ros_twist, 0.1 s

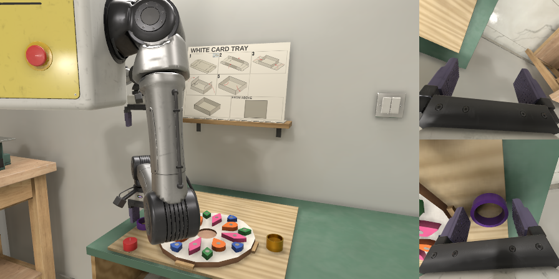R 257 -132 881, -1 0 -100, 31 95 0, 72. L 442 -76 1166, 0 0 -100, 0 100 0, 94. Base. Camera -552 -378 1290, 98 6 -18, 6 -100 1

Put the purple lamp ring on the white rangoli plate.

right_twist: {linear: {x: 0.000, y: 0.000, z: 0.000}, angular: {x: 0.00, y: 0.00, z: 0.00}}
right_gripper: {position: 0.072}
left_twist: {linear: {x: 0.000, y: 0.000, z: 0.000}, angular: {x: 0.00, y: 0.00, z: 0.00}}
left_gripper: {position: 0.094}
cmd_vel: {linear: {x: 0.000, y: 0.000}, angular: {z: 0.00}}
